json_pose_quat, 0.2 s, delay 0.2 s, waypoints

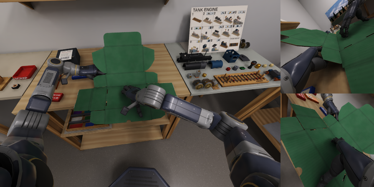R 450 70 810, 9 6 -99, 77 62 11, 96, tips 16 -36 106, 21 131 106, 2 134 105, -13 131 104, -31 124 84. L 605 267 822, 14 -43 -89, -29 84 -45, 0, tips 33 -78 95, 28 -109 122, 6 -40 64, -10 -38 59, -22 -38 54. Base. Camera 109 6 1313, 64 4 -77, 6 -100 0
{"right": {"position": [0.450, 0.070, 0.810], "rotation": [0.025, 0.431, 0.901, 0.048], "gripper": 0.096, "thumb": [0.016, -0.036, 0.106], "index": [0.021, 0.131, 0.106], "middle": [0.002, 0.134, 0.105], "ring": [-0.013, 0.131, 0.104], "little": [-0.031, 0.124, 0.084]}, "left": {"position": [0.605, 0.267, 0.822], "rotation": [0.037, -0.160, 0.959, -0.230], "gripper": 0.000, "thumb": [0.033, -0.078, 0.095], "index": [0.028, -0.109, 0.122], "middle": [0.006, -0.040, 0.064], "ring": [-0.010, -0.038, 0.059], "little": [-0.022, -0.038, 0.054]}, "base": [0.000, 0.000, 0.000]}

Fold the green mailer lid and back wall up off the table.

{"right": {"position": [0.446, 0.068, 0.797], "rotation": [0.010, 0.429, 0.903, 0.024], "thumb": [0.018, -0.035, 0.108], "index": [0.021, 0.129, 0.107], "middle": [0.007, 0.120, 0.114], "little": [-0.031, 0.125, 0.083]}, "left": {"position": [0.565, 0.265, 0.852], "rotation": [0.024, -0.129, 0.972, -0.194], "index": [0.029, -0.112, 0.121], "little": [-0.022, -0.037, 0.054]}, "base": [0.000, 0.000, -0.001]}
